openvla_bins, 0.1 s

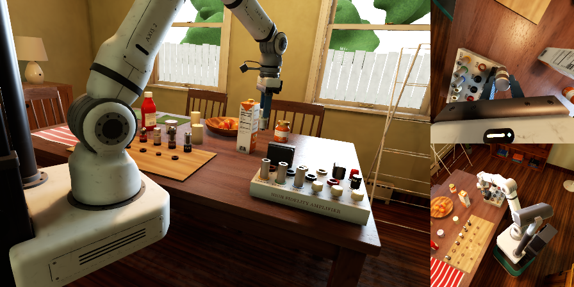R 170 -107 882, -7 94 33, -10 -33 94, 31. Base. Camera 400, 6 -94 -32

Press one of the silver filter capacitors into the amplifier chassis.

145 132 120 128 128 128 0 128 128 128
